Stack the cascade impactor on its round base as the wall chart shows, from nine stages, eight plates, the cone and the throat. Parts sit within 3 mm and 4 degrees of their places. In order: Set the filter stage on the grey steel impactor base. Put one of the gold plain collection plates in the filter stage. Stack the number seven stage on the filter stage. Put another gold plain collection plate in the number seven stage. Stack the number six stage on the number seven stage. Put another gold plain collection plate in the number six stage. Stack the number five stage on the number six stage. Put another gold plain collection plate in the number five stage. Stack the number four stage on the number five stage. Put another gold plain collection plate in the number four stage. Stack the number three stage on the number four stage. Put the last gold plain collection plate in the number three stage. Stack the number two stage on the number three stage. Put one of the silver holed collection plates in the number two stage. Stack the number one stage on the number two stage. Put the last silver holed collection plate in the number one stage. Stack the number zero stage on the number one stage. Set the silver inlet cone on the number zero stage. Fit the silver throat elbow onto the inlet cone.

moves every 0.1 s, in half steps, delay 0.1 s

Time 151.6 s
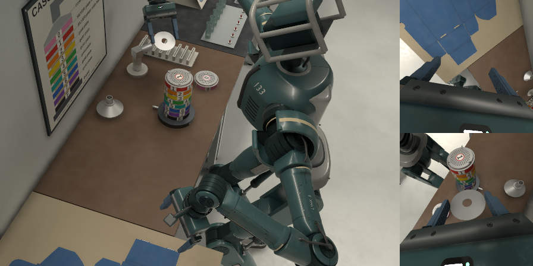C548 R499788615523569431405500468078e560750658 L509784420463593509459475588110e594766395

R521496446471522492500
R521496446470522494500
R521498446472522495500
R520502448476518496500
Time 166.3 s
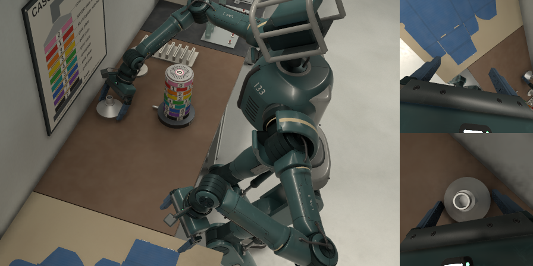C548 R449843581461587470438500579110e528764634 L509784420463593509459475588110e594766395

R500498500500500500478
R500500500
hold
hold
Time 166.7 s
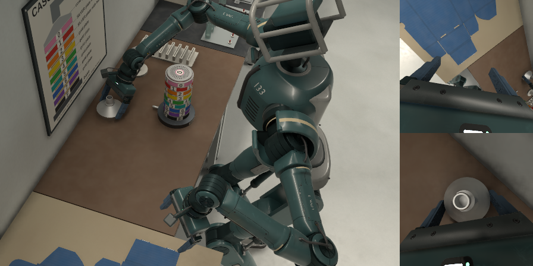C548 R449843581461587470438500579097e528764634 L509784420463593509459475588110e594766395

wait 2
R500490500
R500474500
R502446501499494502500
R508426501500486500500
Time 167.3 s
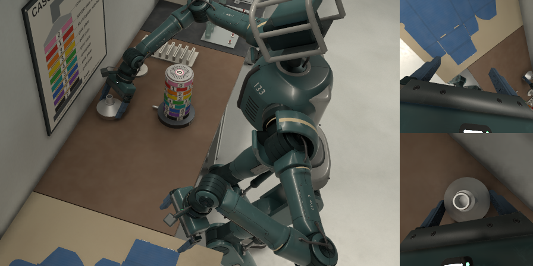C548 R449841581461587470438500579097e528763635 L509784420463593509459475588110e594766395

R516416503500476500500
R523414502500468500500
R528416503500466500500
R534416505500464500500
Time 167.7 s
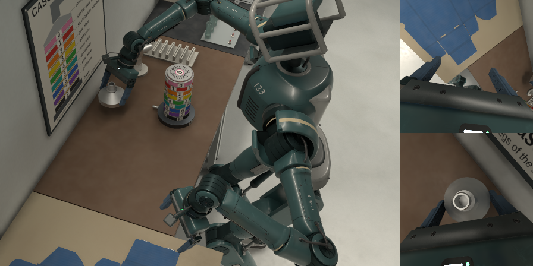C548 R453824581467587464426500568097e532757640 L509784420463593509459475588110e594766395

R540420505500464500500
R545424505500464500500
R551428505500464500500
R557430507500466500500e527474520
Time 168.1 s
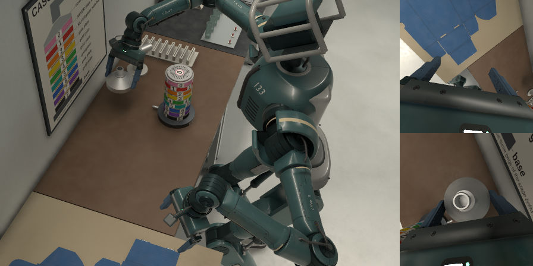C548 R461807582478587456411500546097e537753644 L509784420463593509459475588110e594766395

R561434508500466500500
R564438510500464500500
R569444509500464500500
R573450510498464499500
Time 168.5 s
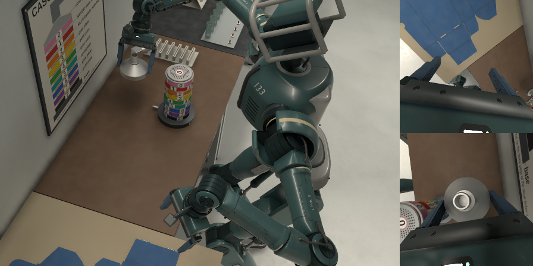C548 R474793583489587452402500521097e544748649 L509784420463593509459475588110e594766395

R579458510499464497500
R580468513501466498500
R573480510500474500500
R561492508500482500500
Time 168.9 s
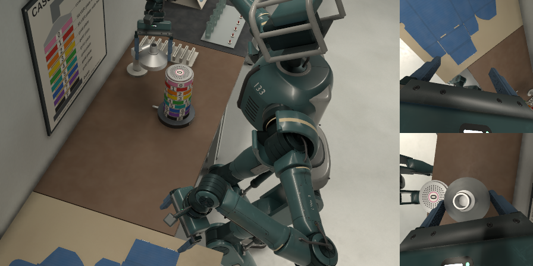C548 R491784586502587451400500495097e551748653 L509784420463593509459475588110e594766395

R536500506
hold
hold
hold
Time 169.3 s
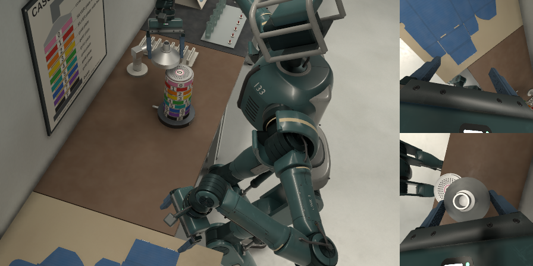C548 R499783587506587451401499487097e556748656 L509784420463593509459475588110e594766395

hold
R527500484
R553502470499500497500e522496510
R558504467
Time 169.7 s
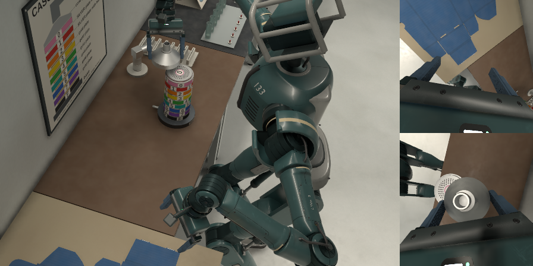C548 R501783586507587451401500487097e556749656 L509784420463593509459475588110e594766395

R548506472
R529512483
R516516491
R508520496
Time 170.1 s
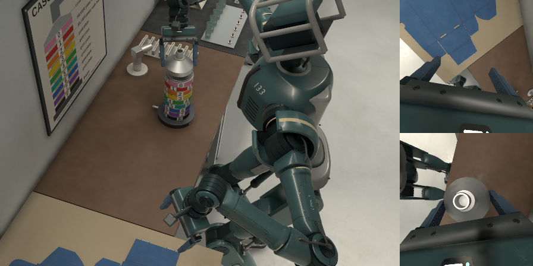C548 R511785580507587451401501487097e560749658 L509784420463593509459475588110e594766395

R503520499
R500518500
R500514500
R500508500
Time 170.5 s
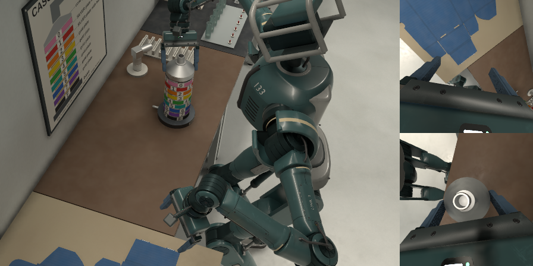C548 R512790579507587451401501487097e561750658 L509784420463593509459475588110e594766395

hold
hold
R500502500500500500513
hold
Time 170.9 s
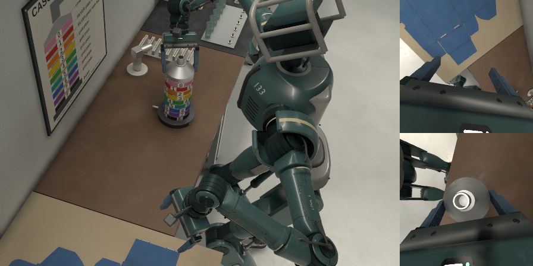C548 R512791579507587451401501487097e561750658 L509784420463593509459475588110e594766395

hold
hold
hold
hold
R500486500
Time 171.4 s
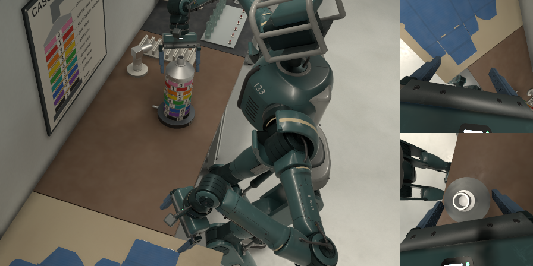C548 R512791579507587451401501487110e561751658 L509784420463593509459475588110e594766395

R500470500
R500452500
R499438504502500501460
R488424515502510501460
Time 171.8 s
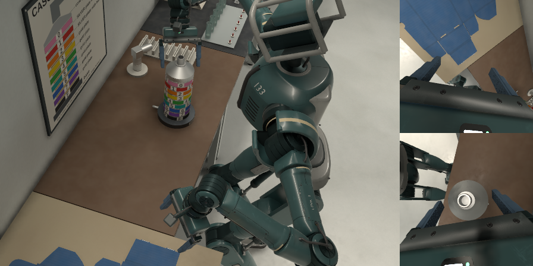C548 R512783579507587451401501487110e560749658 L509784420463593509459475588110e594766395

R474424531500520500460e507474498
R460456554500528500461
R447498573500534500500
R444532578500538500500
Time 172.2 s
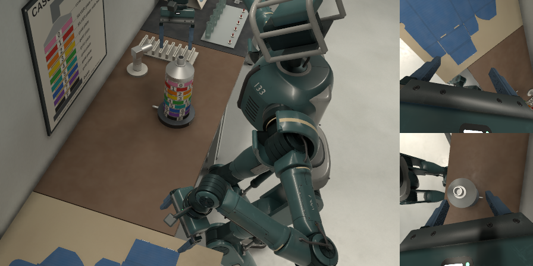C548 R506771588499587451400501503079e562745658 L509784420463592509459475588110e594766395

R447548575499538502500
R451558570499536502500
R451562568500536500500
R451564568500538500500
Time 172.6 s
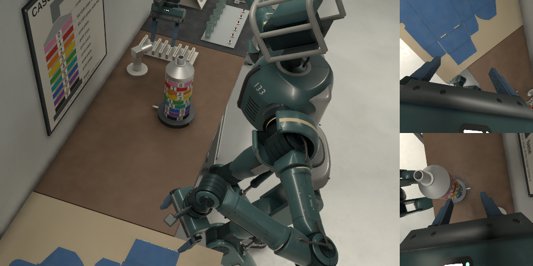C548 R494782604485587452405501530062e568750661 L509784420463593509459475588110e594766395

R452564566502538501500
R454566565501538503500
R454566565499538502500
R454566567500538500500
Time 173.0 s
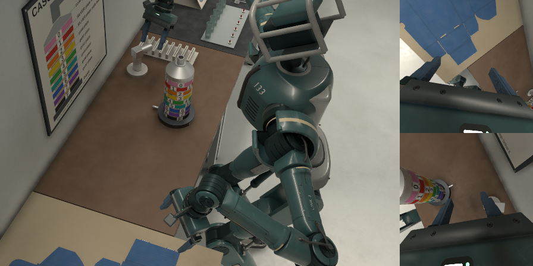C548 R484796618472587459417500556062e571754662 L509784420463593509459475588110e594766395

R454564565500536500500
R460556556500528500500
R467544546501520503500
R483524526
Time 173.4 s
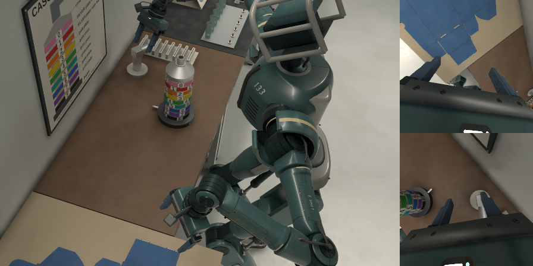C548 R476808630464587465431501573062e570756662 L509784420463593509459475588110e594766395

R495508509
R499500502500500500500
hold
R499502502
R488516515501502498500e489494496 Le500498500
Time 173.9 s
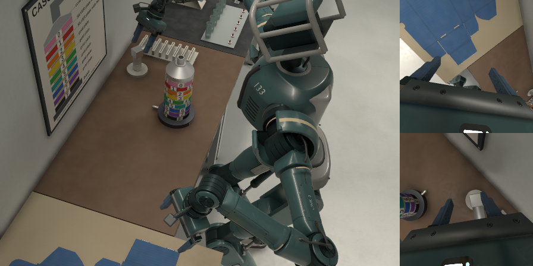C548 R474811634462587467434500575062e569757661 L509784420463593509459475588110e594766395

R478534526501504498500
R481546523
R494552511500502500486
R499540504
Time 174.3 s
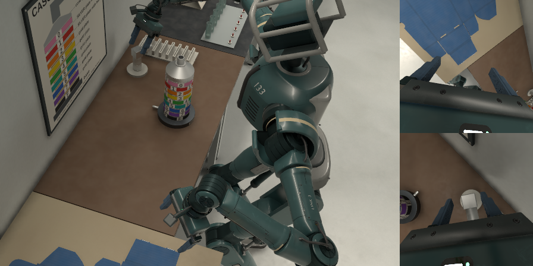C548 R471818638462587468436501577062e565757660 L509784420463593509459475588110e594766395

R500524500
R500510500
R500504500
hold
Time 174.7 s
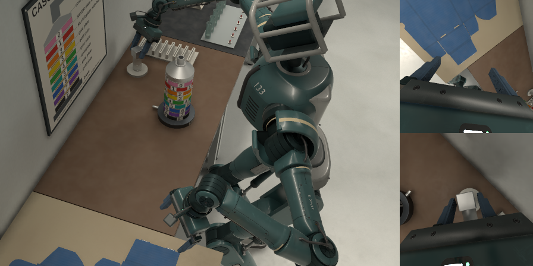C548 R471824638462587468436500577048e564758660 L509784420463593509459475588110e594766395

R500500500500500500476
hold
R500500500
hold
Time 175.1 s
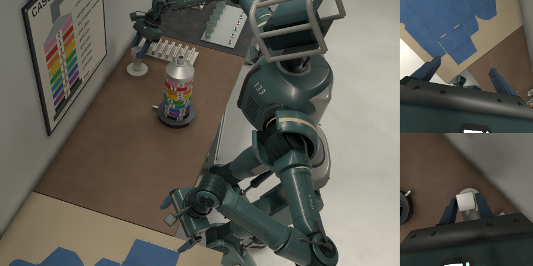C548 R471824638462587468436500577037e564759660 L509784420463593509459475588110e594766395

hold
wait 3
R500488500
R500472500
R498450499
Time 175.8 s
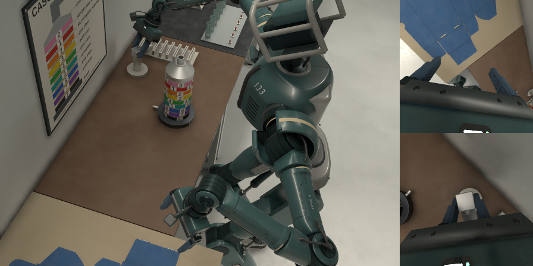C548 R471823638462587468436500577034e564758660 L509784420463593509459475588110e594766395

R500432500
R504414495500494500500
R508402488500490500500
R513398481500486500500
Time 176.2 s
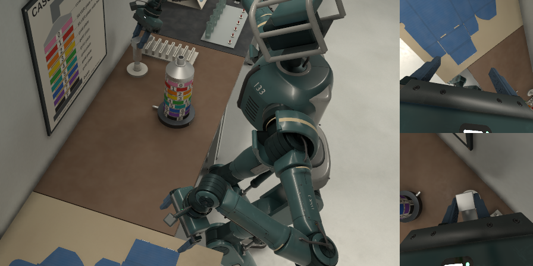C548 R471810638463587468435500576033e566756661 L509784420463593509459475588110e594766395

R517398476500484500500
R520400467500482500500e497472497
R524404460500480500500
R531408454500480500500
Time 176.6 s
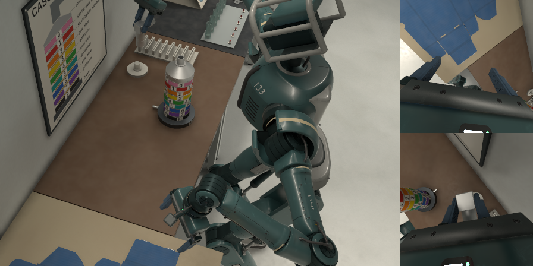C548 R474788633466587464427500568033e566751660 L509784420463593509459475588110e594766395

R535412449500482500500
R539418442500482500500
R541422438500482500500
R544430433500480500500
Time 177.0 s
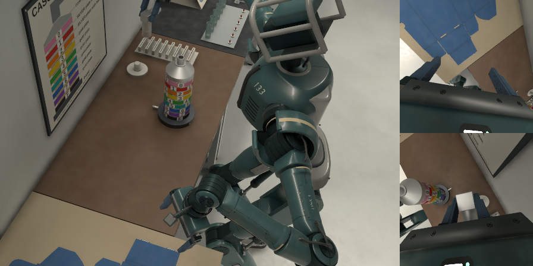C548 R482769622472587460418500557033e566747660 L509784420463593509459475588110e594766395

R548436428500480500500
R552446423500482500500e494472492
R553458421500482500500
R548476430500486500500
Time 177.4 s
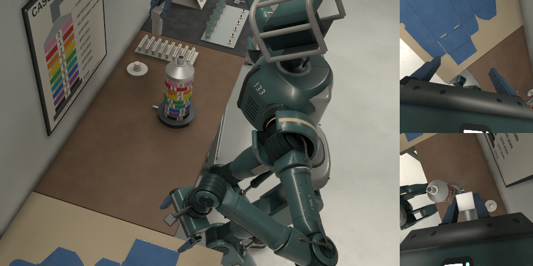C548 R492755606477587456411499545033e564742658 L509784420463593509459475588110e594766395

R539492443498490499500
R522498467
hold
hold
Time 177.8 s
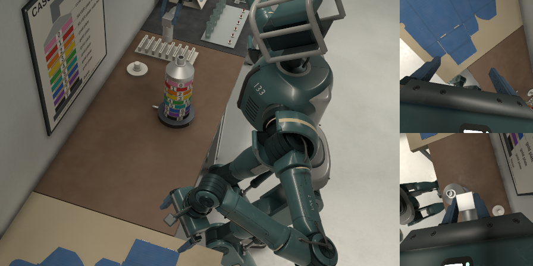C548 R500752594481587454407499538033e563740657 L509784420463593509459475588110e594766395

hold
R523502470
R546504440501500498500
R552506435
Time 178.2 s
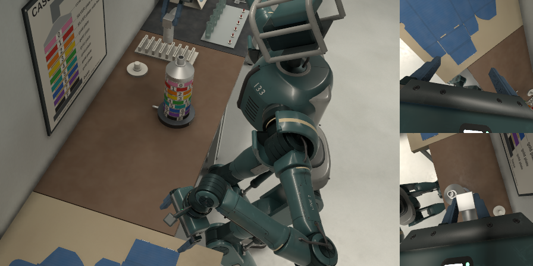C548 R500752593481587454408500538033e564740657 L509784420463593509459475588110e594766395

R544510447
R529516466498500499500
R517518481
R506520494
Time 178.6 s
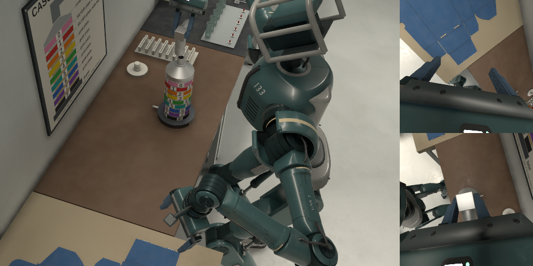C548 R510755580481587455408500538033e563739657 L509784420463593509459475588110e594766395

R501522498
R500524500
R499526502
R499522502
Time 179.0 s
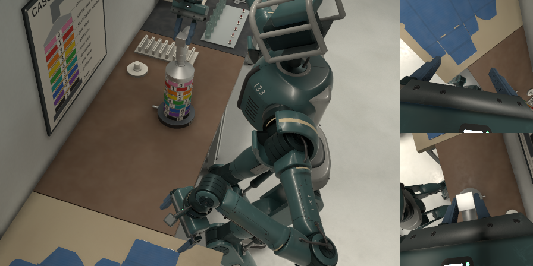C548 R511759579482587454408501538034e564741658 L509784420463593509459475588110e594766395

R500518500
hold
hold
R500500500
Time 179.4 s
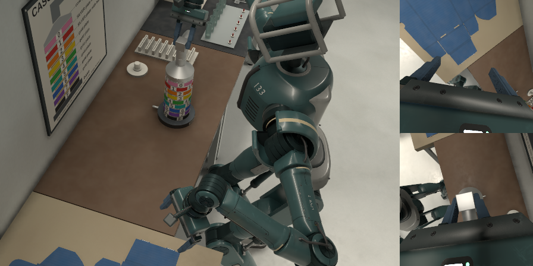C548 R511763579482587454408501538034e565742659 L509784420463593509459475588110e594766395

hold
R500500500500500500528
hold
hold
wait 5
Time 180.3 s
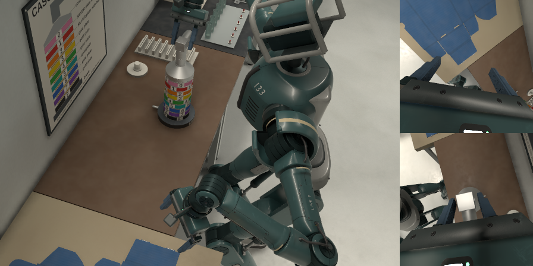C548 R511763579482587454408500538053e565742659 L509784420463593509459475588110e594766395

hold
hold
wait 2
R500488500
R500472500
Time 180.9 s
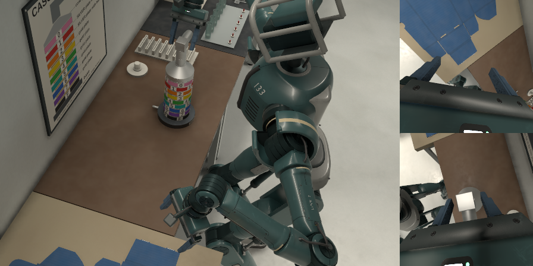C548 R511763579482587454408501538062e565742659 L509784420463593509459475588110e594766395

R500452500e494478494
R494442506e491474490
R468450531e492482493
R439468555
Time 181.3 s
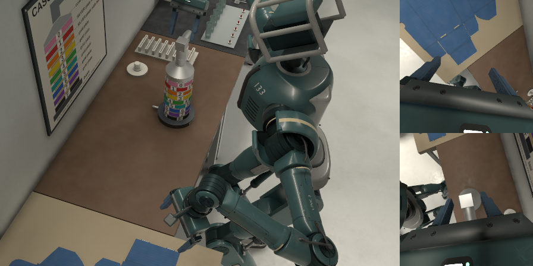C548 R510753580482587454407500538062e563739657 L509784420463592509459475588110e594766395

R423486571
R419498576
R417504575
R420508574
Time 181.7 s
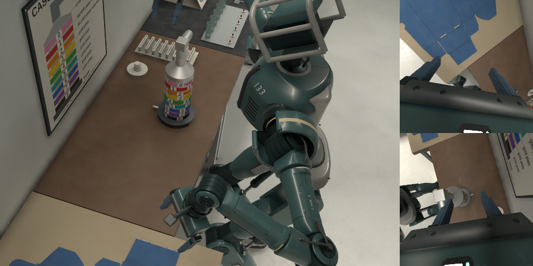C548 R494750595482587454407501538062e560738656 L509784420463593509459475588110e594766395

R432512563
R447512549
R469508528
hold
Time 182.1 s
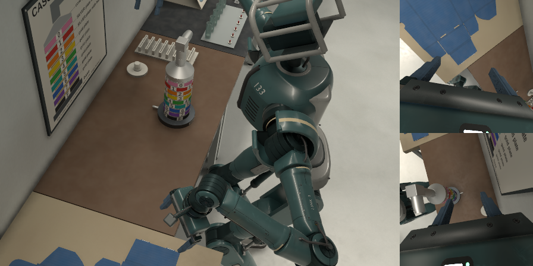C548 R481752608482587454407501538062e554739653 L509784420463593509459475588110e594766395

hold
hold
hold
hold
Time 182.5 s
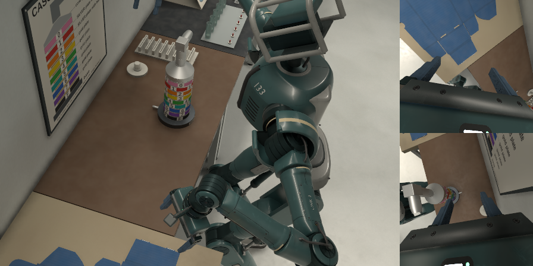C548 R480752608482587454407501538062e554739653 L509784420463593509459475588110e594766395

hold
hold
hold
hold
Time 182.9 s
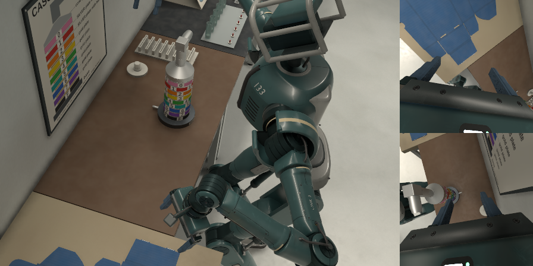C548 R480752608482587454407501538062e554739653 L509784420463593509459475588110e594766395

hold
hold
hold
hold
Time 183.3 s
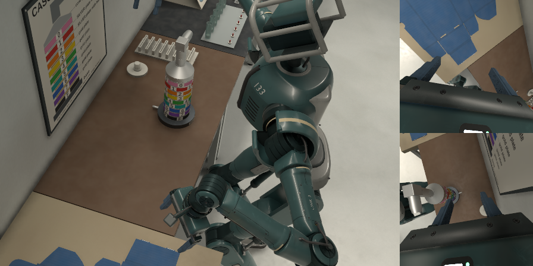C548 R480752608482587454407501538062e554739653 L509784420463593509459475588110e594766395

done
